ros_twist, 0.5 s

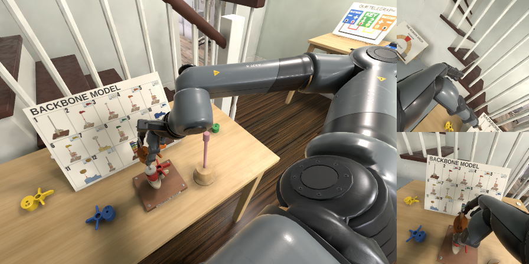R 440 -103 949, 2 47 -88, 98 -17 -7, 28, tips 17 16 124, 26 74 125, 6 45 63, -14 43 56. L 433 419 1259, 62 -73 -28, -74 -67 10, 96, tips 17 13 122, 29 -106 123, 6 -107 125, -18 -107 121. Base. Head -36 45. Camera 116 -47 1329, 57 -41 -71, -59 -81 0

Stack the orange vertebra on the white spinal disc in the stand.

right_twist: {linear: {x: -0.003, y: 0.001, z: -0.093}, angular: {x: 0.00, y: 0.00, z: 0.00}}
right_gripper: {position: 0.013}
right_thumb: {thumb_x: 0.000, thumb_y: 0.000, thumb_z: 0.000}
right_index: {index_x: 0.000, index_y: 0.000, index_z: 0.000}
right_middle: {middle_x: 0.000, middle_y: 0.000, middle_z: 0.000}
right_ring: {ring_x: 0.000, ring_y: 0.000, ring_z: 0.000}
left_twist: {linear: {x: 0.000, y: 0.000, z: 0.000}, angular: {x: 0.00, y: 0.00, z: 0.00}}
left_gripper: {position: 0.096}
left_thumb: {thumb_x: 0.000, thumb_y: 0.000, thumb_z: 0.000}
left_index: {index_x: 0.000, index_y: 0.000, index_z: 0.000}
left_middle: {middle_x: 0.000, middle_y: 0.000, middle_z: 0.000}
left_ring: {ring_x: 0.000, ring_y: 0.000, ring_z: 0.000}
cmd_vel: {linear: {x: 0.000, y: 0.000}, angular: {z: 0.000}}
head: {pan: 0.00, tilt: 0.00}
